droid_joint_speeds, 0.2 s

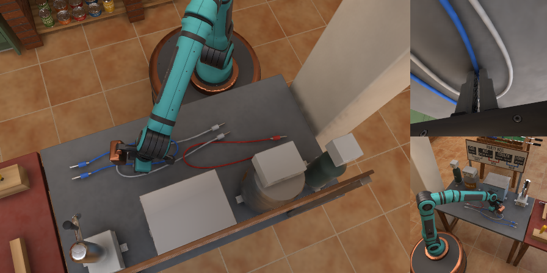R joints 57 7 108 -22 59 78, 361 -601 17, -20 -28 -94, 82 -57 0, 5. Camera 723 -667 1161, -25 26 -93, 59 80 7

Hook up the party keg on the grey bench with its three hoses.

[-0.13, -0.18, 0.09, 0.02, 0.08, -0.04, 1.00]
